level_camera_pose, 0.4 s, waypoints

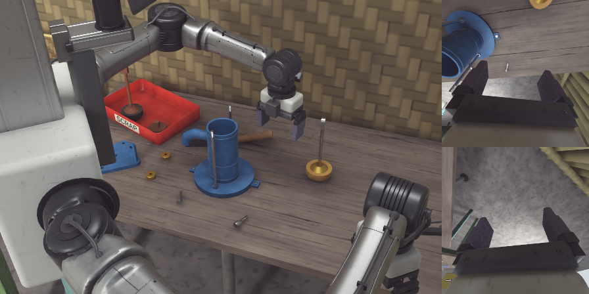R 223 726 566, 0 100 0, 34 0 -94, 94. L 119 847 1160, 0 100 0, 78 0 -63, 93. Base. Camera 1083, -3 62 79, 100 4 0
R556681391500600500534500406094 L530712540500600500578500437093 B500500500

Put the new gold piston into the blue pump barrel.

L547709550500600500587500451053
